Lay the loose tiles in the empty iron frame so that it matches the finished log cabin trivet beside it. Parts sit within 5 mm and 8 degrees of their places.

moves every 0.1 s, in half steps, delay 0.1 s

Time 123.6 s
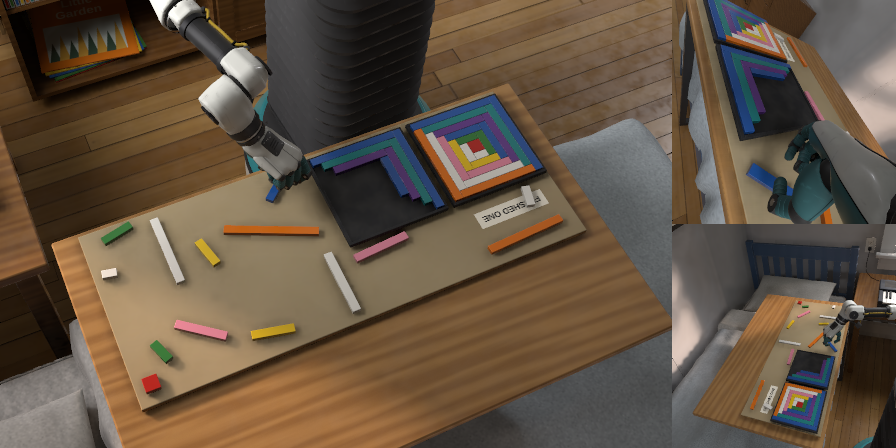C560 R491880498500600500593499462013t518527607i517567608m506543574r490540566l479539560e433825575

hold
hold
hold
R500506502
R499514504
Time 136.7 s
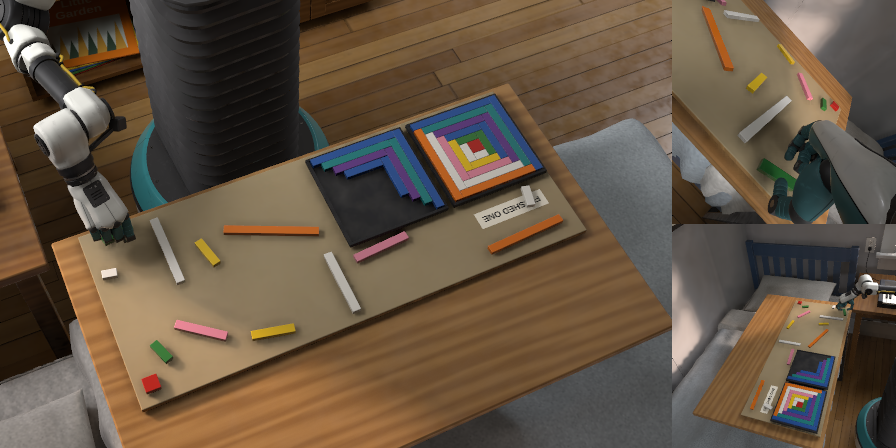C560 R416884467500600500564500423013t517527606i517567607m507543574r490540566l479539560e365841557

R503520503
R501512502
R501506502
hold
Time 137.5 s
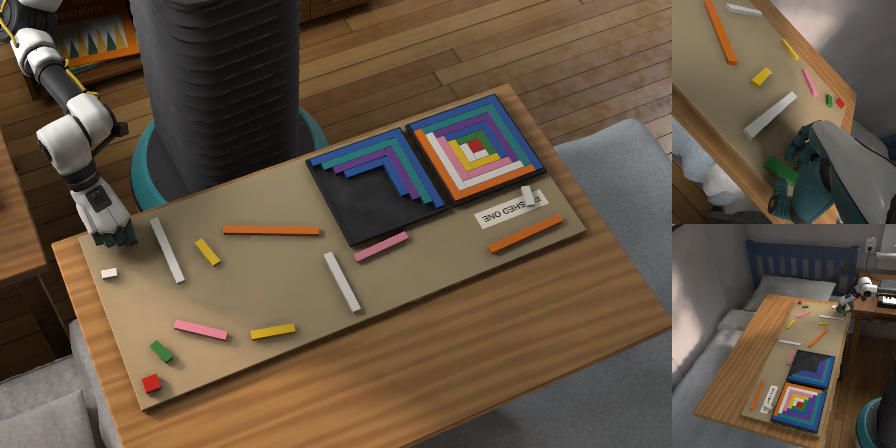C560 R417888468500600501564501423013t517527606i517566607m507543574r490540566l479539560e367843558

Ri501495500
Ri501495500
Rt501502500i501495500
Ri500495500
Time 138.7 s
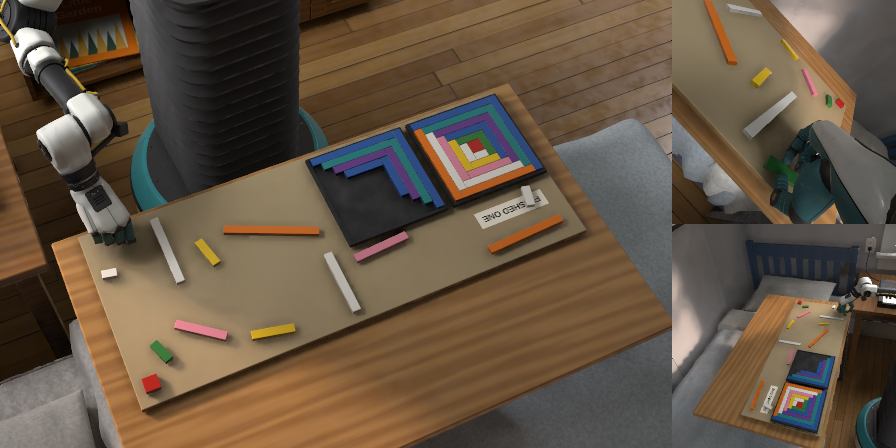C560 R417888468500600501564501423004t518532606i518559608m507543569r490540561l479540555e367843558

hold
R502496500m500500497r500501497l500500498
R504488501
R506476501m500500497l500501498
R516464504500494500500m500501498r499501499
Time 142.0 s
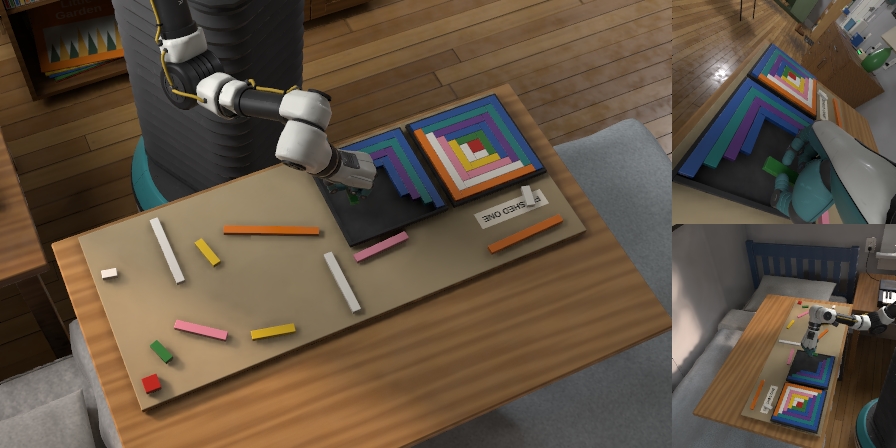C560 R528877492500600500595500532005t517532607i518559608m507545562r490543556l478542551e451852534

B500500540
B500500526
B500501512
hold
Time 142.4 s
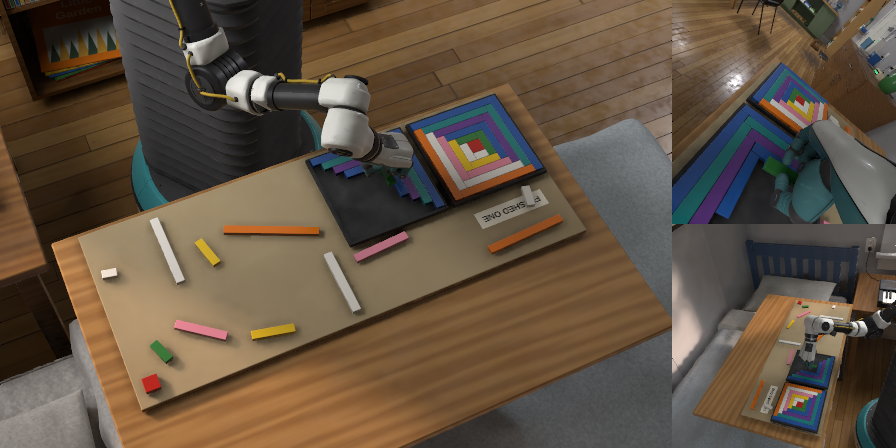C560 R542878502500600500590500543005t517532607i518559608m507545562r490543556l478542551e461852534

hold
hold
hold
R498504500
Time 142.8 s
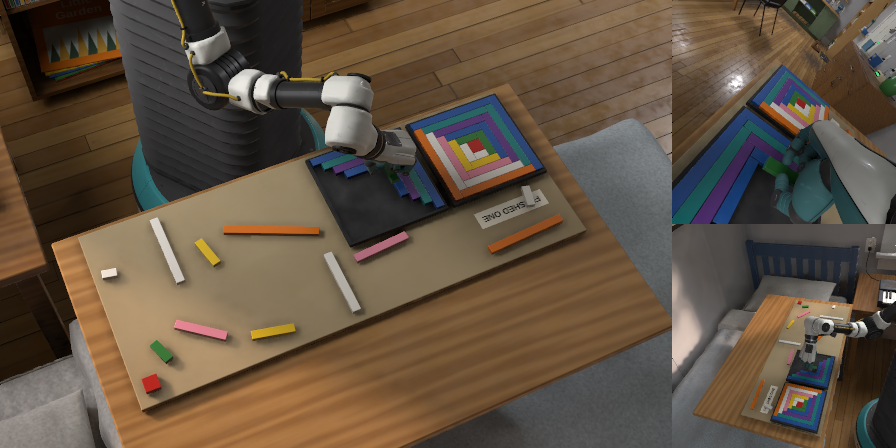C560 R543877503500600500590500543005t517532607i518559608m507545562r490543556l478542551e461852534

R496512499
R496514499
R496510499500502500500
R498504500
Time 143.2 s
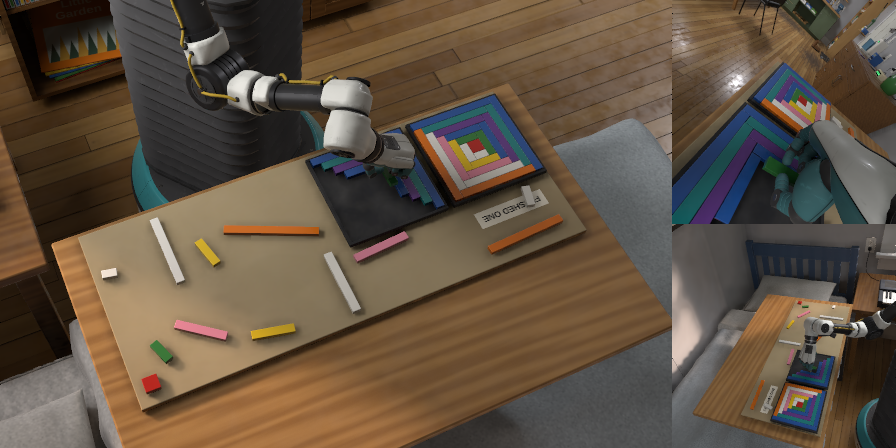C560 R543880502500600500590500543005t517532607i518559608m507545562r490543556l478542551e460852534

R498502501
hold
hold
R501504504
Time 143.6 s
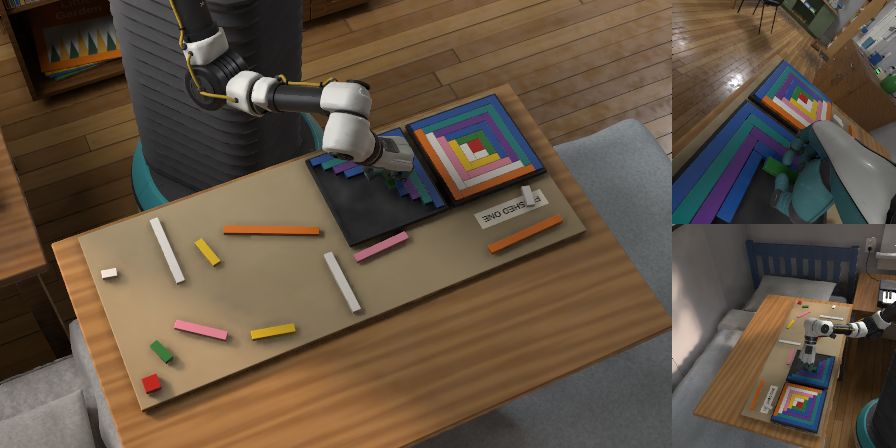C560 R542881502500600500590500543005t517532607i518559608m507545562r490543556l478542551e460852534

R501512504500502500500
R501518504
R499516504
R499510504
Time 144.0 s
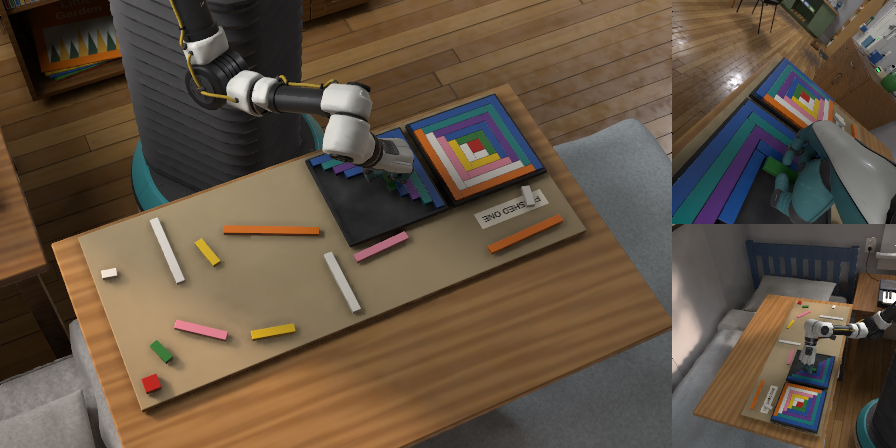C560 R542883502500600500591500542005t517532607i518559608m507545562r490543556l478542551e460853535

R501506504
R503500505
Rt499503498i501495497
R501496504t500501499i500498499
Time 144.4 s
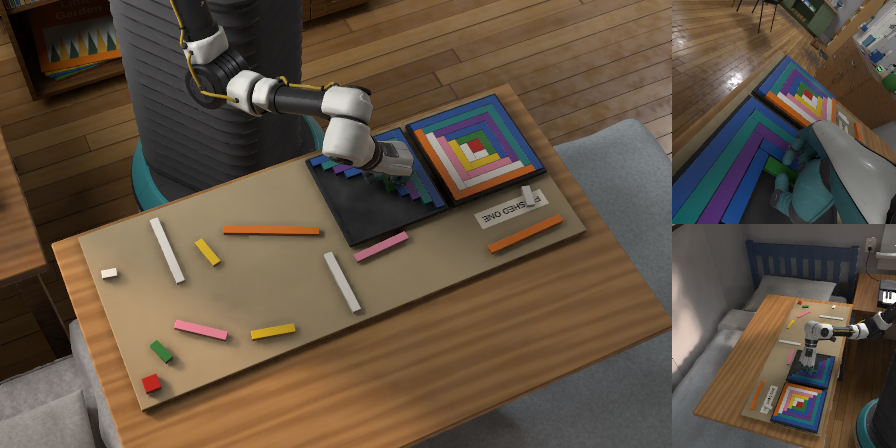C560 R543885502500600500591500542005t517532607i518559608m507545562r490543556l478542551e460853536

Rt500499500i500501500
Rt500497500i499503500
Rt500494500i499506500
Rt500496500i499507500m500499505r500498504l501498502
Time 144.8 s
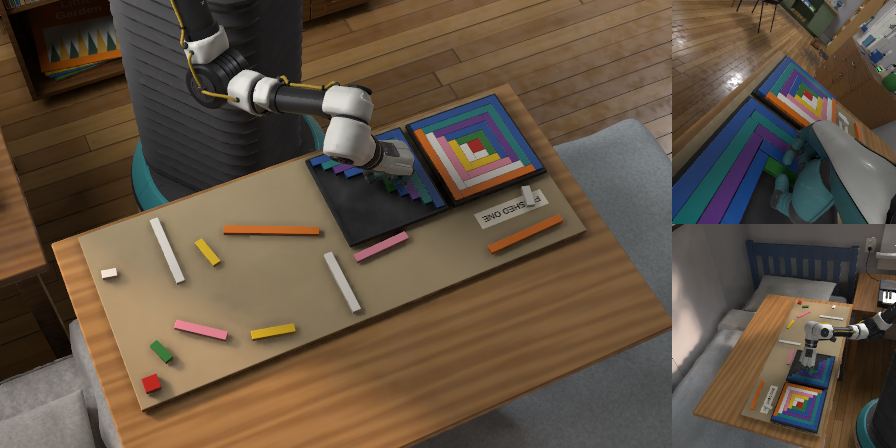C560 R543885503500600500591500542007t517531607i518560608m507545562r490543556l478542551e460853536

Rm500498507l501497503
Ri500502500m500499508r500498507l500498506
Rm499500506
Rm499500504r500500504l501500503
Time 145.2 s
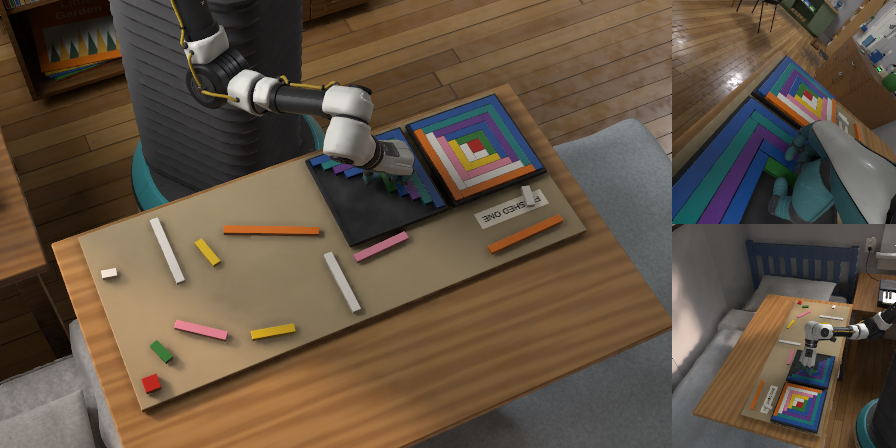C560 R543885503500600500591500542013t517527607i517567608m507543569r490541560l478539555e460853536

Rr500500502l501500502
Rm500500501r500500502
Rm500500501r500500502l500500502
Rl500500501
R498492501
R496484499500502500500
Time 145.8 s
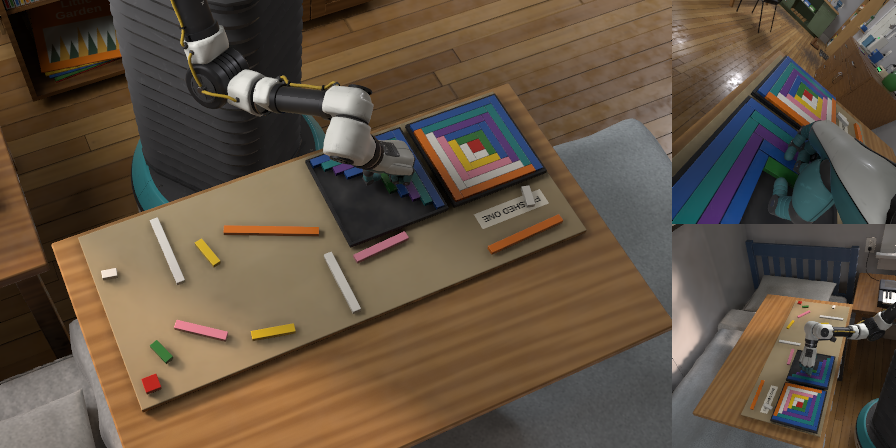C560 R543885503500600500591500542013t517527607i517567608m506543574r490540566l479539560e460853536

R488474491500510500500
R473468477500522500500
R451468457498538500500
R433476438498552500500
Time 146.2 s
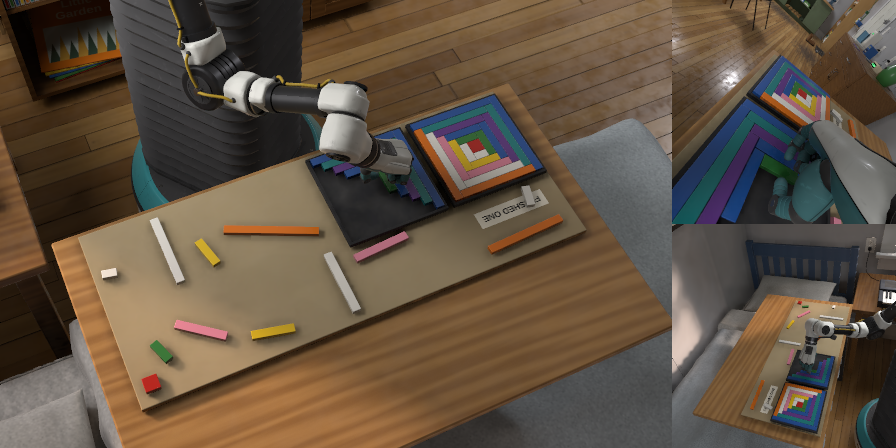C560 R541882501500600500593500536013t517527607i517567608m506543574r490540566l479539560e457853534

R421484428500562500500
R418492424500564500500
R418494424500566500500
R420496426500566500500
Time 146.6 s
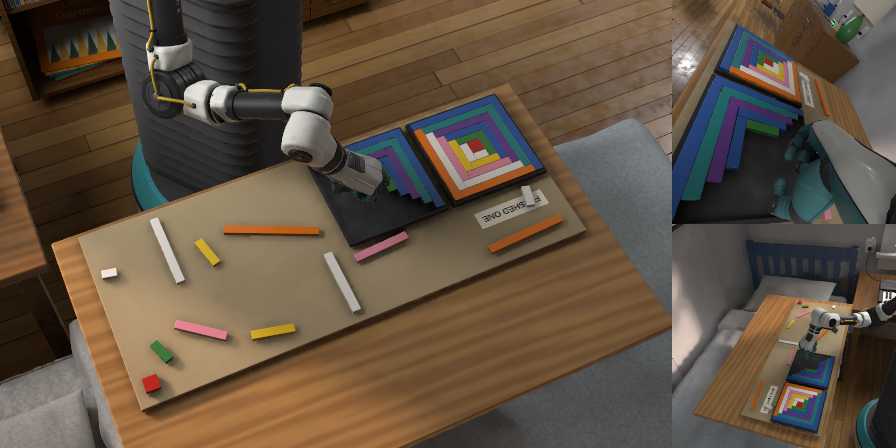C560 R527879487500600500600500499013t517527607i517567608m506543574r490540566l479539560e438851526

R420496424500566500500
R418498424500566500500
R420498424500566500500
R418498424500566502500
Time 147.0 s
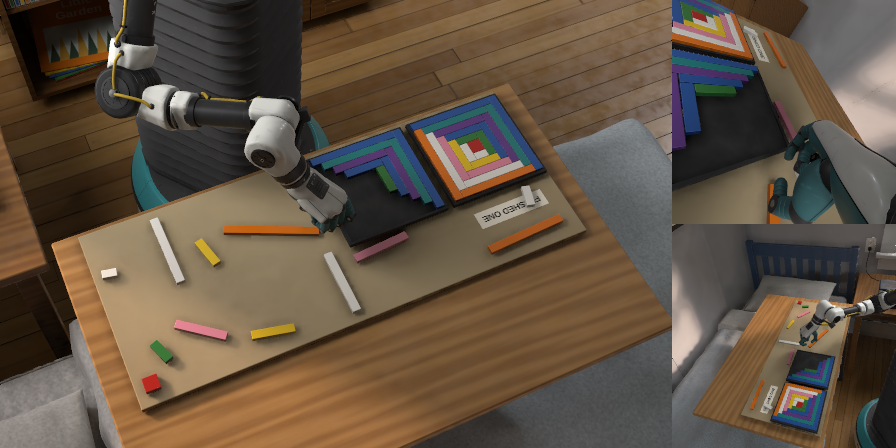C560 R511879472500600500590500457013t517527607i517567608m506543574r490540566l479539560e419844519

R420496424500566502500
R420496424498566500500
R420496424498566500500
R419498422500566500500
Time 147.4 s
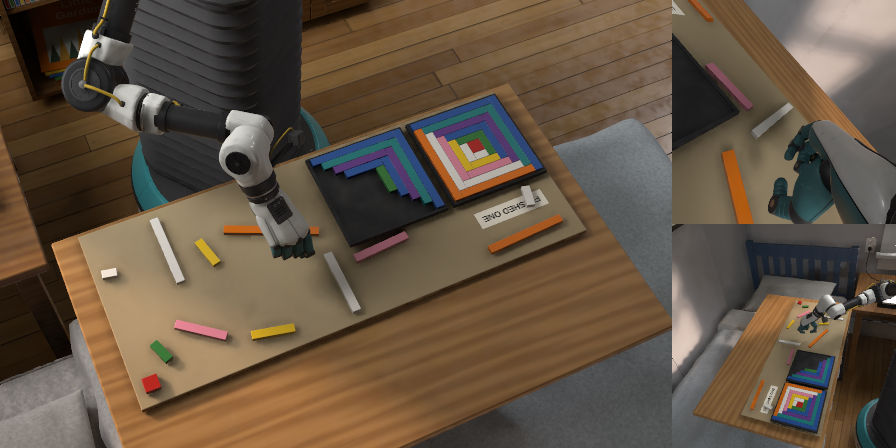C560 R495878457500600500563500422013t517527607i517567608m506543574r490540566l479539560e408833514

R420498424500566502500
R419498422500566502500
R420498424500566502500
R419496422500566500500
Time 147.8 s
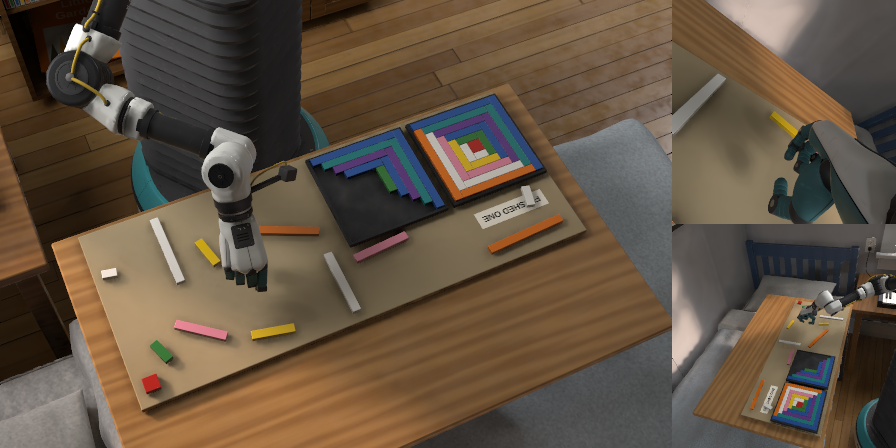C560 R480879442500600500524500403013t517527607i517567608m506543574r490540566l479539560e405826510

R420496426500566500500
R420496426500566502500
R420502424500566502500
R420510424498566501500
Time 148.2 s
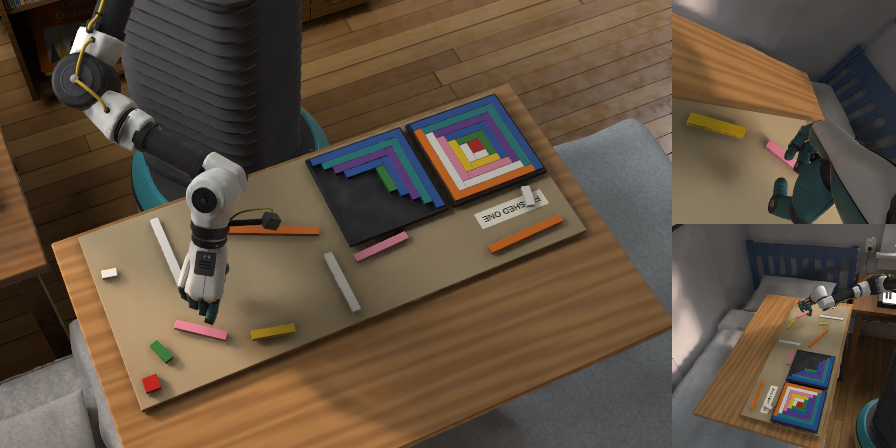C560 R464878427500600501480501402013t517527607i517567608m506543574r490540566l479539560e409826508

R425518429500560500500
R433520438500554500500
R446518451500544502500
R463514466500534502500
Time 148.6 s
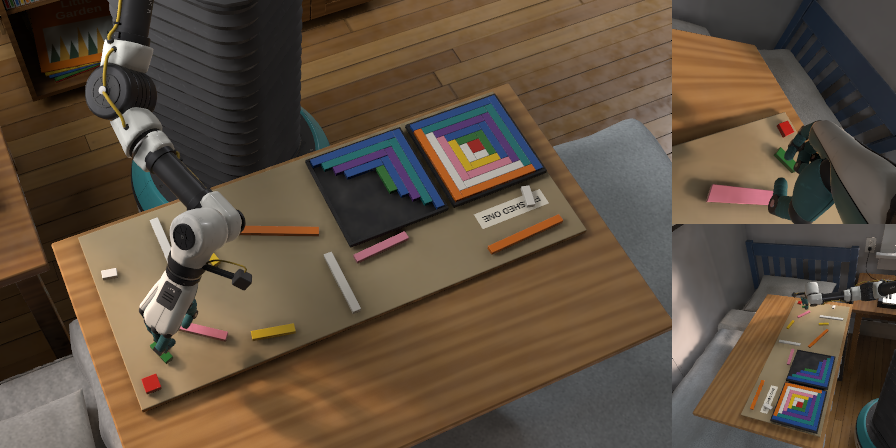C560 R449881412501600501443501418013t517527607i517567608m506543574r490540566l479539560e425830506

R480508482500520502500
R493502496
R497498503498502501500
hold
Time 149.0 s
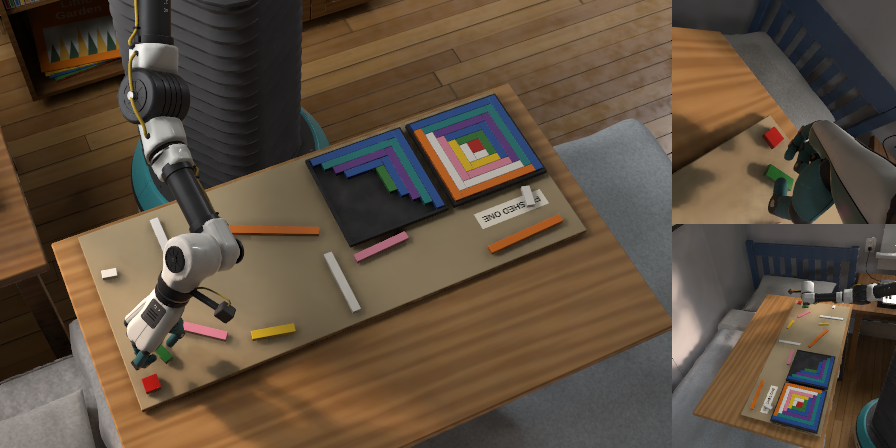C560 R443884407500600501430501428013t517527607i517567608m506543574r490540566l479539560e437828503

hold
hold
hold
R502496507
hold
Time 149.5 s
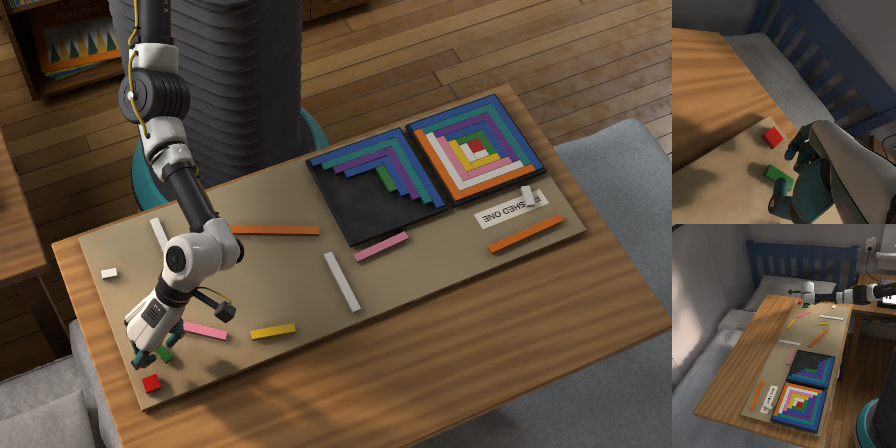C560 R443884407500600500430500428013t517527607i517567608m506543574r490540566l479539560e437828503

hold
hold
R499504506
R498512508
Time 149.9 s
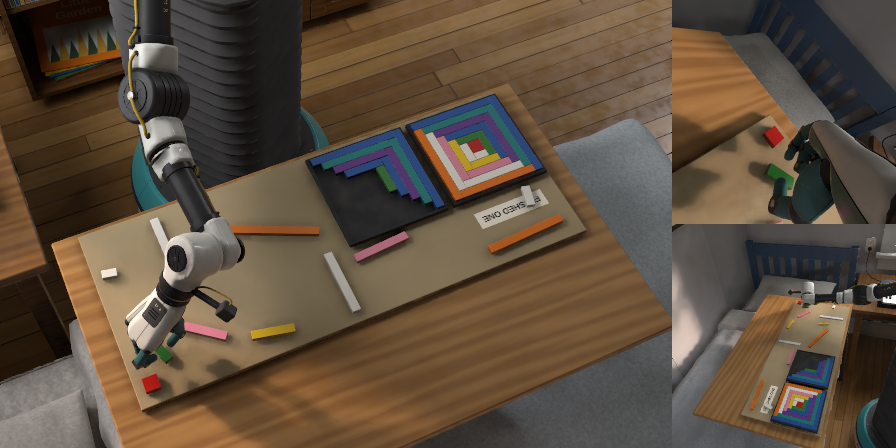C560 R444884407500600500430500428013t517527607i517567608m506543574r490540566l479539560e437828504

R500516508
R499512506
hold
hold
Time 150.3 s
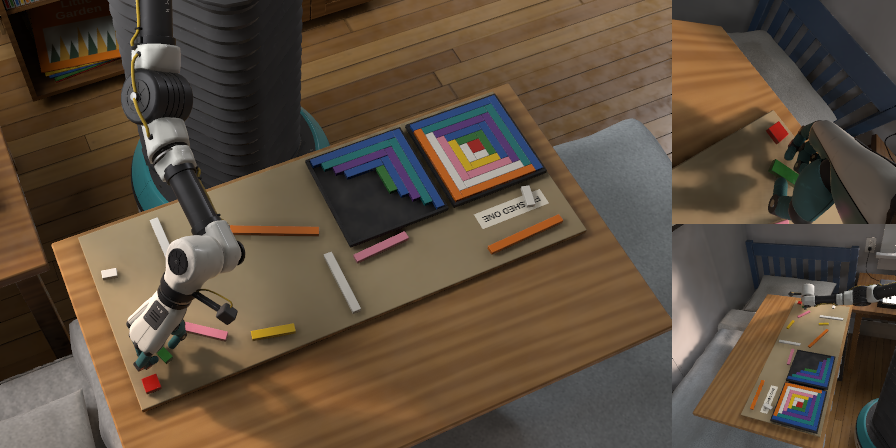C560 R444888408500600500430500428013t517527607i517567608m506543574r490540566l479539560e438829504

R499496504
Rt501505500i501495500
hold
Ri500495500
Ri500495500
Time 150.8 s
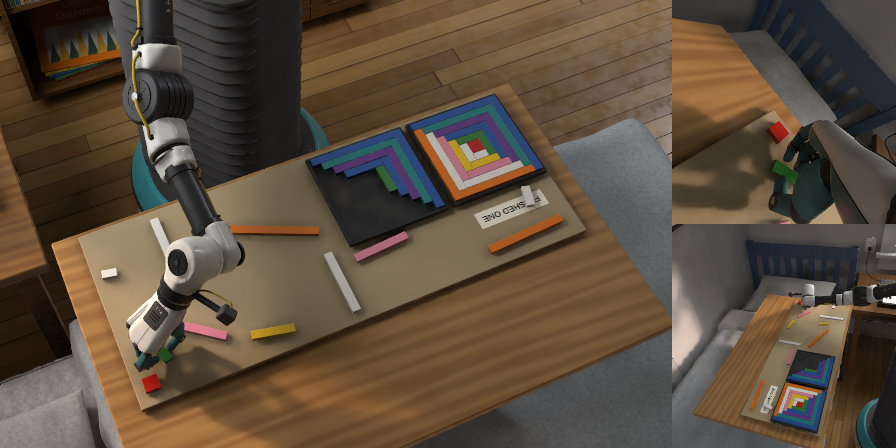C560 R443888407500600500430500428008t518531607i518563608m506543574r490540566l479539560e439829504

Rt500501500i500495500
Rt500502500i501495500
Rt500499499i500499499
Rt500502498i500497498m500500499r500500499l500500499
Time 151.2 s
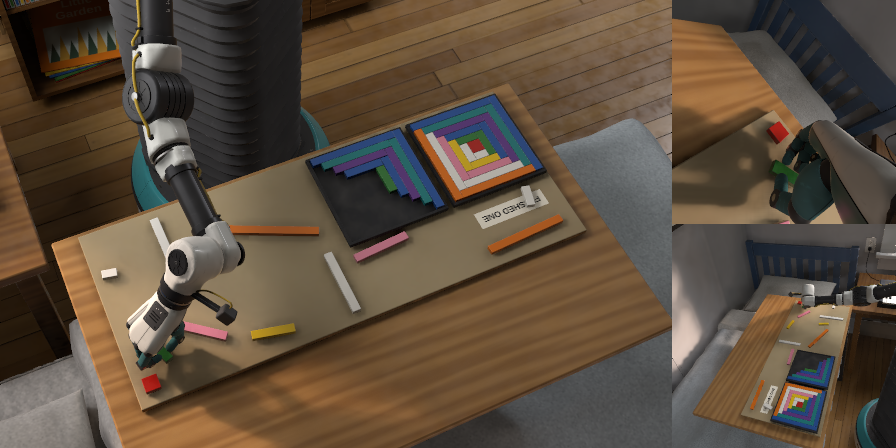C560 R444888407500600500430500428004t518532607i518559609m506543574r490540566l479539560e439829504

Rt500505497i501495497m500500497r500500497l501500497
Rt500506497i501494497
Rm500500497r500500497l501501497
Rm500500497r500500497
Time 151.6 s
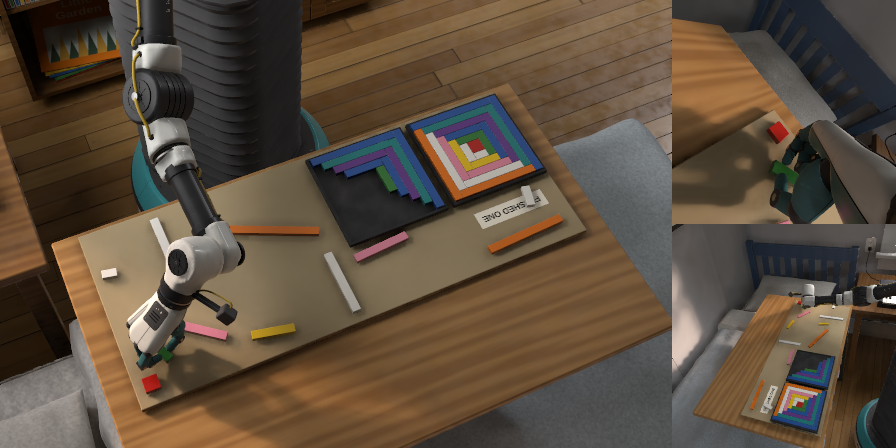C560 R444888408500600500430500428004t518532607i518559608m506543571r490540564l479539557e439829504

Rm500500497r500500497l500500498
Rm500500497r500500497l500500498
hold
Rm500500497r500501497l500501498
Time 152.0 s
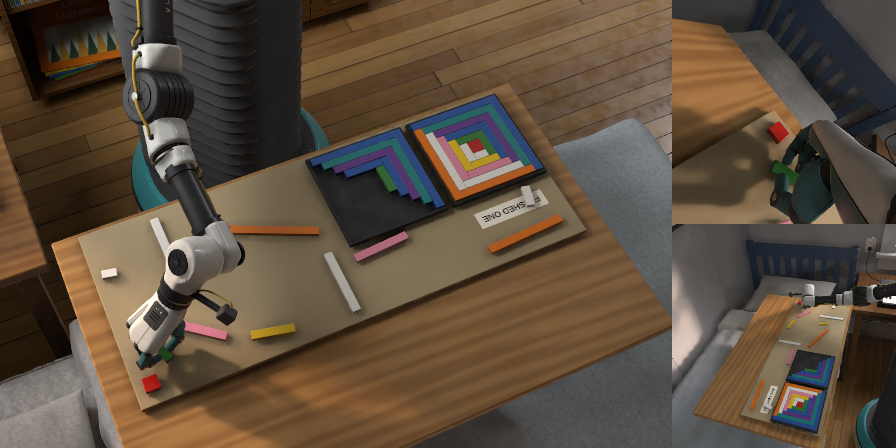C560 R444888407500600500430500428004t518532607i518559608m506543567r490540560l479540554e439829504

hold
Rm500501497l500501498
Rr499501498
R497496505
hold
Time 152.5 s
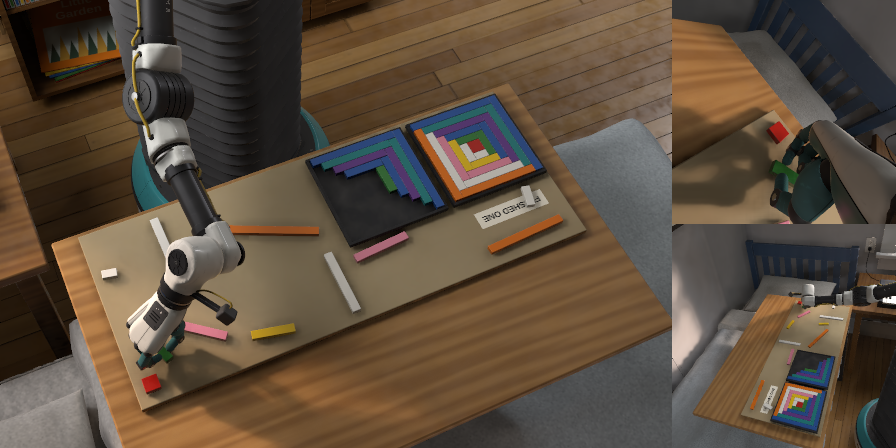C560 R444888407500600500430500428004t518532607i518559608m506544564r490541557l478541552e439829504

hold
hold
R499486506
R502474507
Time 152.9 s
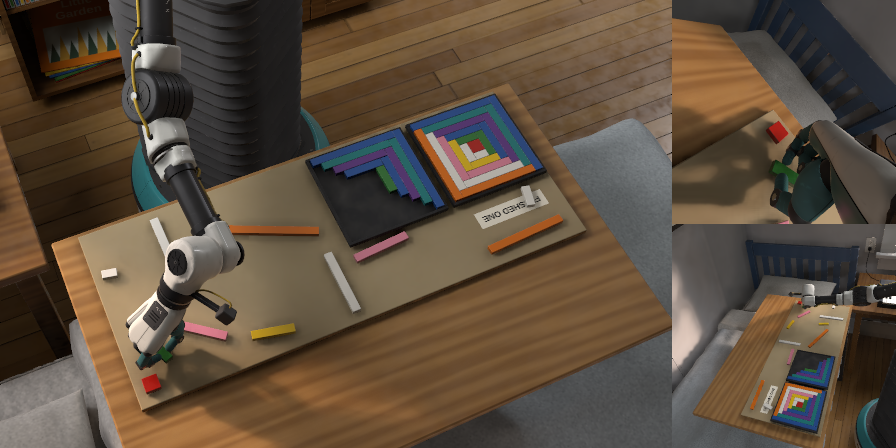C560 R443888408500600500430500428004t518532607i518559608m506544563r490542556l478541551e438829504

R509460513500496500500
R518454525500492500500
R534460546500486500500
R550468562500478500500
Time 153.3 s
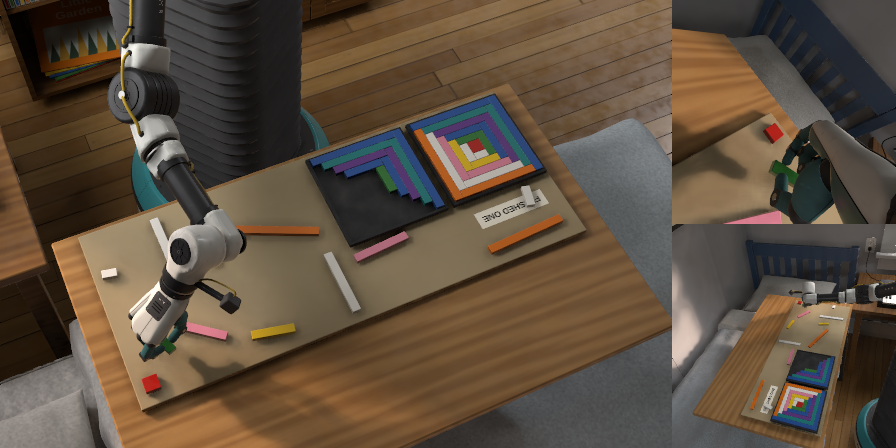C560 R446882410500600500433500426004t518532607i518559608m506544563r490542556l478541551e432830505

R570476582500472498500
R580480592502468499500
R588486603502464499500
R588492601502464500500
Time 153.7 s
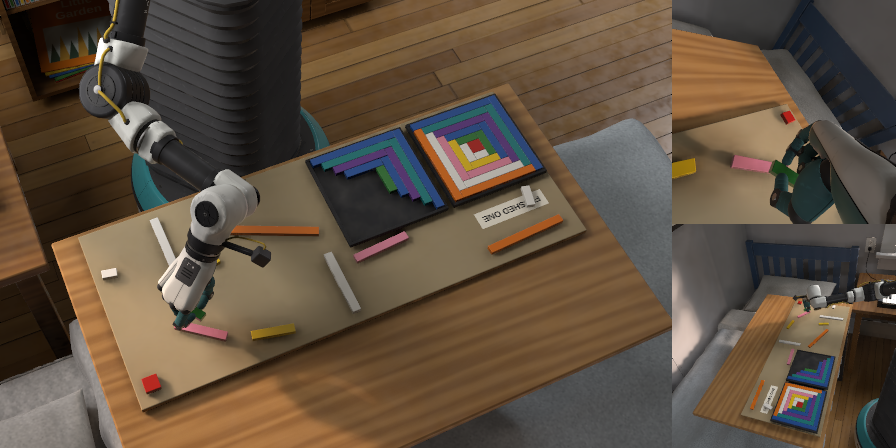C560 R459878425500600500447500415004t518532607i518559608m506544563r490542556l478541551e419831508

R589496603502462500500
R592498602502464500500
R590498601500464498500
R590498599500464498500
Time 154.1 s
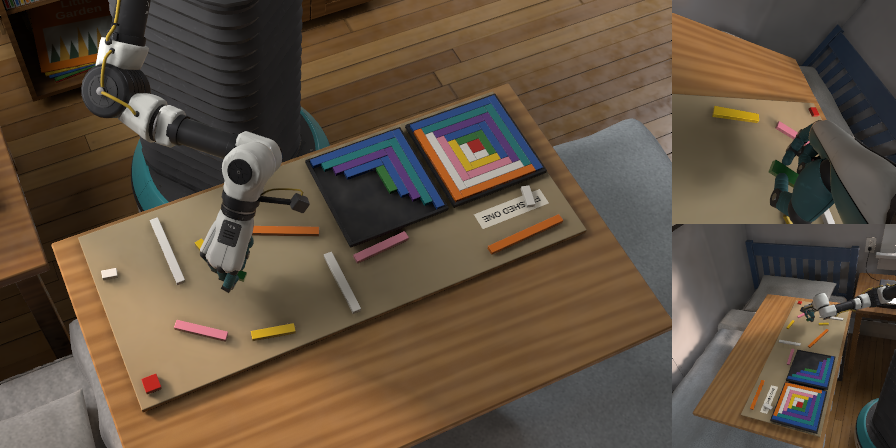C560 R476877444499600500469500405004t518532607i518559608m506544563r490542556l478541551e418838514

R589498599500464500500
R590498599502464500500
R588498601502464500500
R588498601500464500500
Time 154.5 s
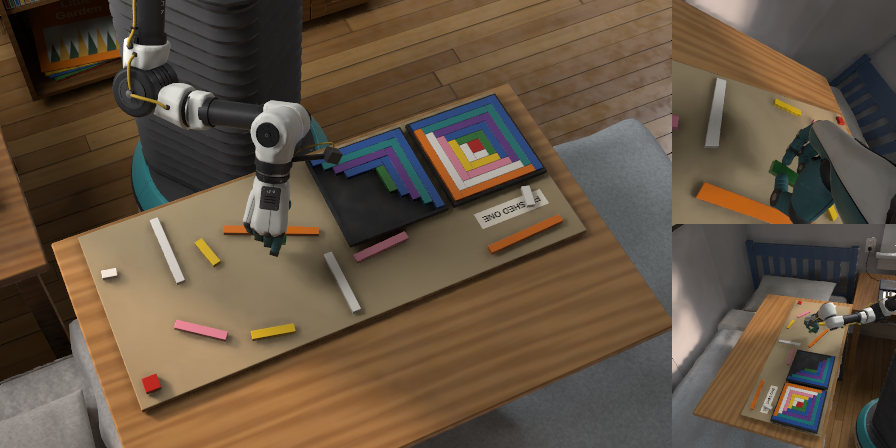C560 R493877463499600500493500400004t518532607i518559608m506544563r490542556l478541551e428851527

R589498599500464498500
R589498599500466498500
R588496601500464500500
R583496597500466500500
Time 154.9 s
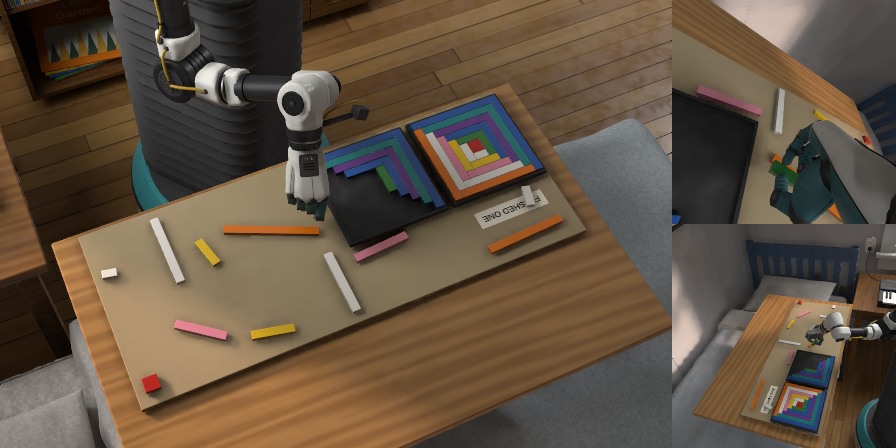C560 R510877482500600500516500401004t518532607i518559608m506544563r490542556l478541551e443860545

R569496579500472500500
R550498556500480498500
R525498531
R509498513
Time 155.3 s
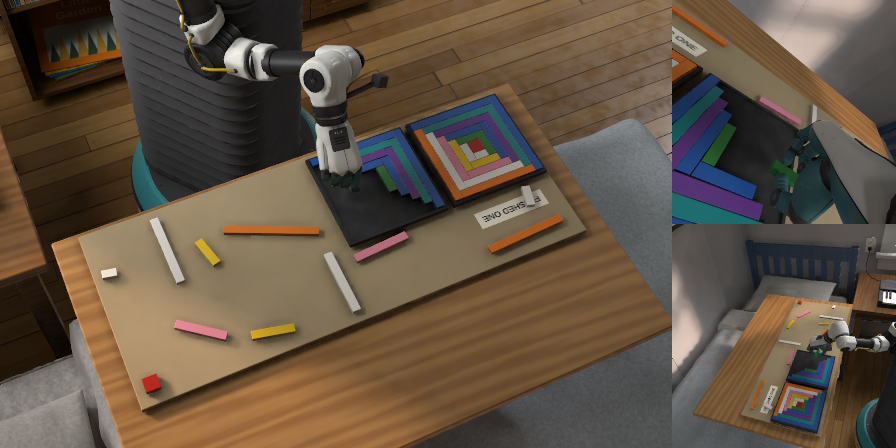C560 R523877496500600500533500406004t518532607i518559608m506544563r490542556l478541551e456862561

R500496502500500500500
R500498502
hold
B500500505
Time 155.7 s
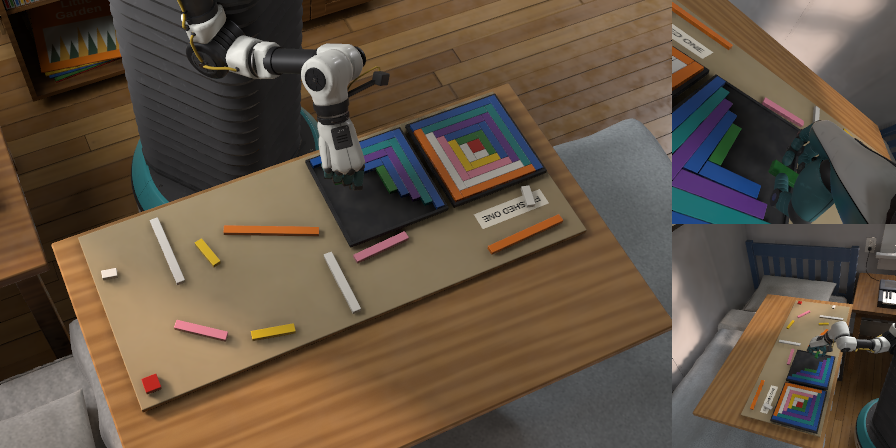C560 R523877496500600500534500406004t518532607i518559608m506544563r490542556l478541551e457862563

B500499518
B500499532
B500499537
B500499528
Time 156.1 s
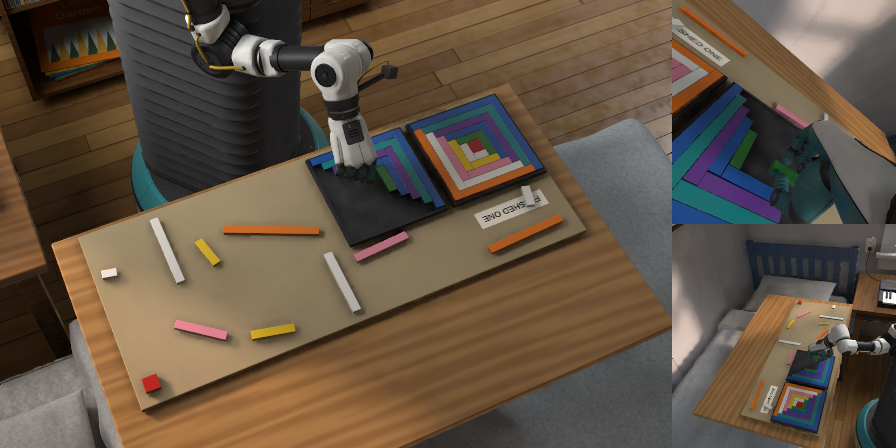C560 R530877500500600500539500408004t518532607i518559608m506544563r490542556l478541551e459862563

hold
hold
hold
R500504502 B500500500
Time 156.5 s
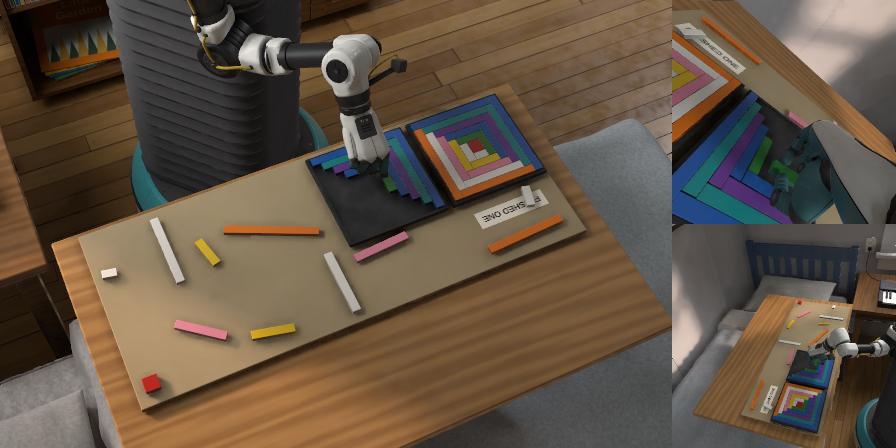C560 R534877503500600500543500410004t518532607i518559608m506544563r490542556l478541551e462862563

R500514502
R498518501
R498512501
R500504502
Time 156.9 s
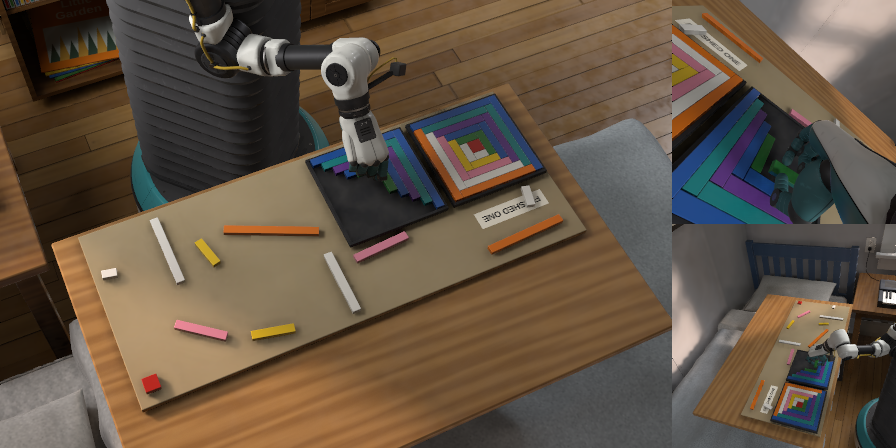C560 R534880503500600500543500410004t518532607i518559608m506544563r490542556l478541551e461863563

R500500502
hold
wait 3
R500496500
hold
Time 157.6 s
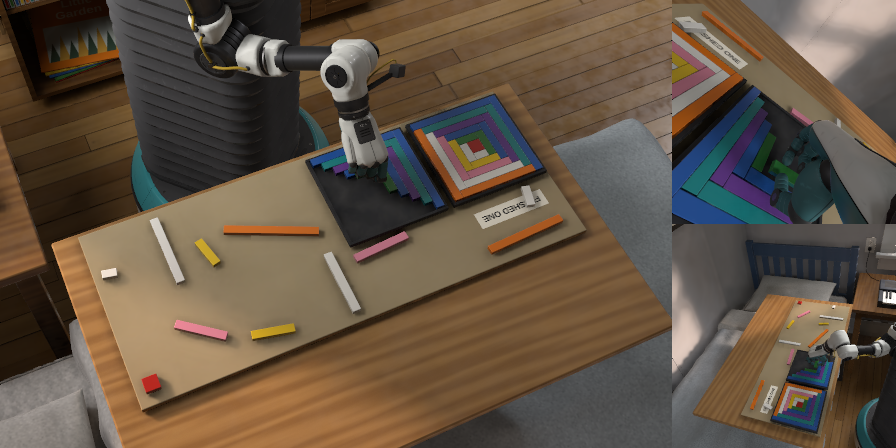C560 R534881503500600500543500410004t518532607i518559608m506544563r490542556l478541551e460863563

hold
R500498502
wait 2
R503504503
R505512505
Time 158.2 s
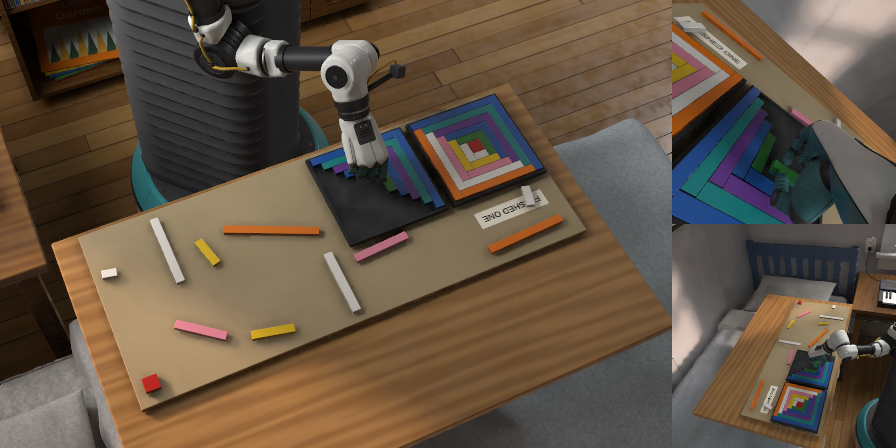C560 R534881503500600500543500410004t518532607i518559608m506544563r490542556l478541551e460863563

R505516505
R501514504
R500510502
R499506504
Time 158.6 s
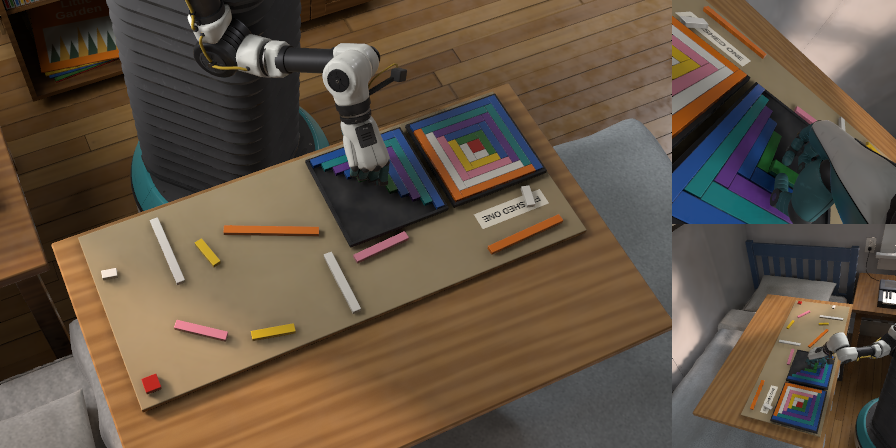C560 R535884503500600500543500409004t518532607i518559608m506544563r490542556l478541551e460863564

hold
R500498506t500504498i501495497m500501499r500501500l500501500
Rt500501499i500498499m500501500
R501498504t500499500i500501500m500499500r500499500l500499500
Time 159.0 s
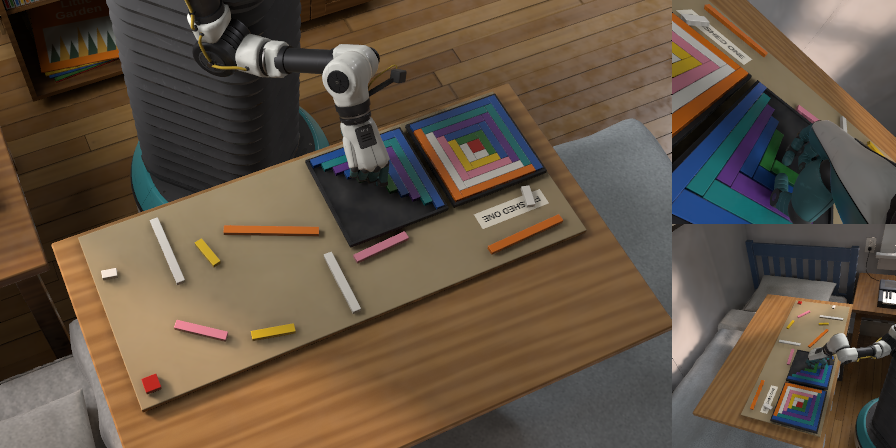C560 R535885504500600500543500410005t518532607i518559608m506545563r490542556l478542551e460863564

Rt500496500i500503500m500499501r500499500l500499500
Rt500494500i499506500
Rt500496500i499507500m500499505r500499504l500500503
Rm500500506r500499503l501499503
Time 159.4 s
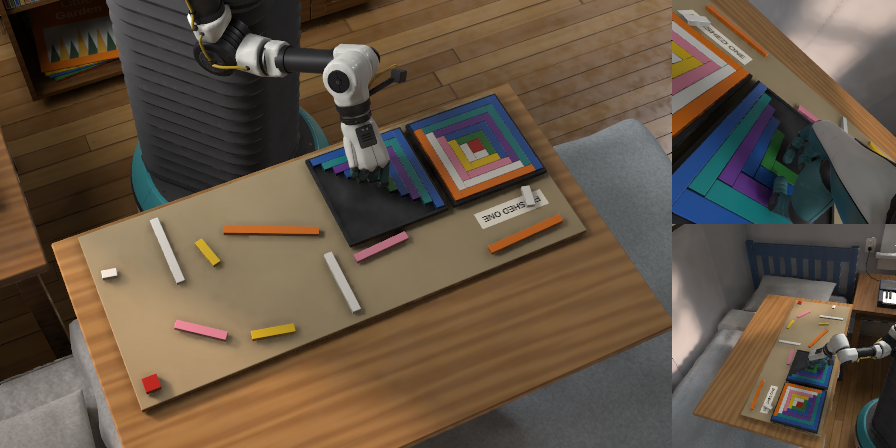C560 R535885504500600500543500410011t518527607i518564608m506544564r490541556l478541551e460863565

Rm500500506r500499507l501499506
Rm500500506
Rr500500504l501499504
Rr500500502l500500502
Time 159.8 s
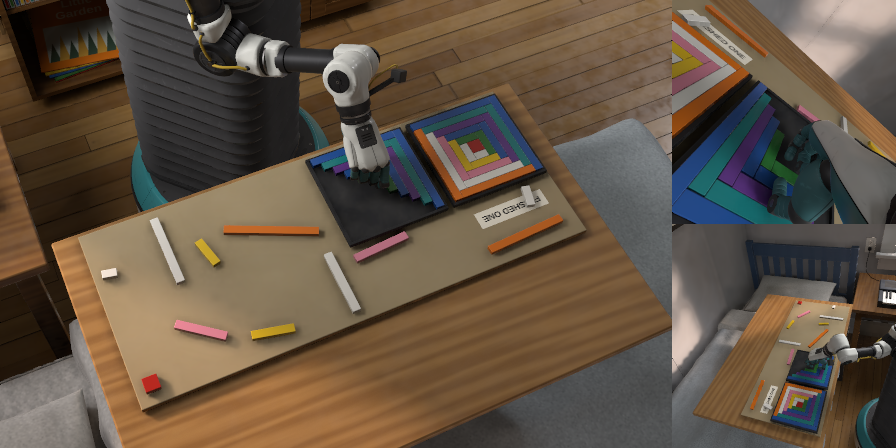C560 R535885504500600500543500410013t518527607i517567608m506543572r490540564l478540558e460863565

Rr500500502
Rl500500501
Rm500500501
R498492501
R496484499
R490474483t499495500i500505500
